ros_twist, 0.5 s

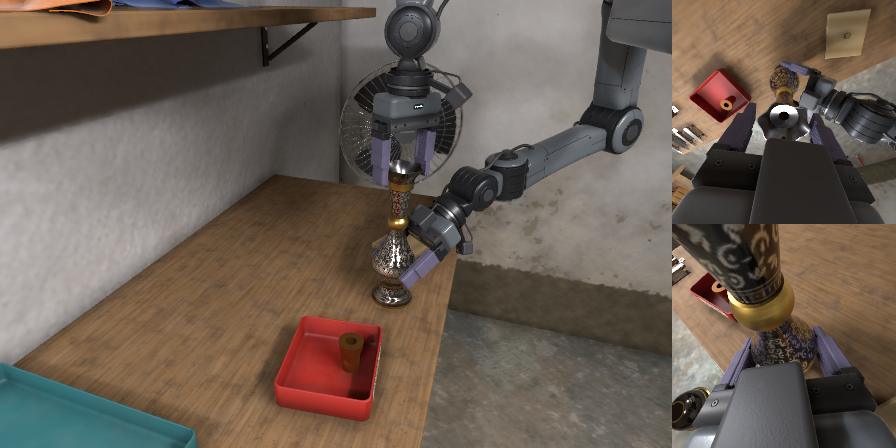R 378 42 67, 61 54 -58, 66 -75 0, 79. L 377 40 248, 0 0 -100, -71 -71 0, 76. Base. Camera 334 710 488, 20 -87 -45, -97 -23 1

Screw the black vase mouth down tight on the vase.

right_twist: {linear: {x: 0.000, y: 0.000, z: 0.000}, angular: {x: 0.00, y: 0.00, z: 0.00}}
right_gripper: {position: 0.069}
left_twist: {linear: {x: 0.000, y: 0.000, z: 0.000}, angular: {x: 0.00, y: 0.00, z: 0.00}}
left_gripper: {position: 0.057}
cmd_vel: {linear: {x: 0.000, y: 0.000}, angular: {z: 0.000}}
